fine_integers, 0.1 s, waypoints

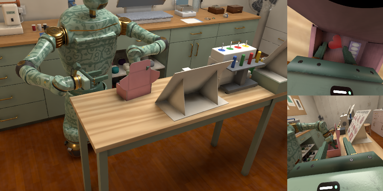R 621 -197 962, -1 100 -1, 100 1 0, 50. L 578 60 782, 31 -1 -95, -2 -100 0, 51. Base. Camera 1584 -719 1515, -66 54 -52, 61 79 5
62056,-19687,96185,-12118,-12226,-11922,4970,57802,5958,78162,30980,-304,4876,5131,0,0,0

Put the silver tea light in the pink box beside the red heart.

62063,-19676,96167,-12112,-12219,-11924,4970,57802,5958,78362,30968,-304,4882,5130,5,55,-10
